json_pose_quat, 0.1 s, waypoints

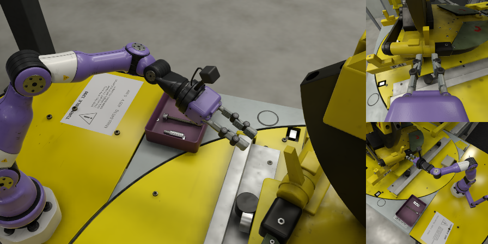R 445 -189 279, 48 -82 -32, -86 -51 0, 21. Camera 149 -560 850, 28 60 -75, 90 -44 -2
{"arm": {"position": [0.445, -0.189, 0.279], "rotation": [0.290, 0.706, -0.404, 0.504], "gripper": 0.021}}

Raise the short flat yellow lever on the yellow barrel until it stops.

{"arm": {"position": [0.437, -0.178, 0.277], "rotation": [0.290, 0.708, -0.405, 0.500], "gripper": 0.080}}
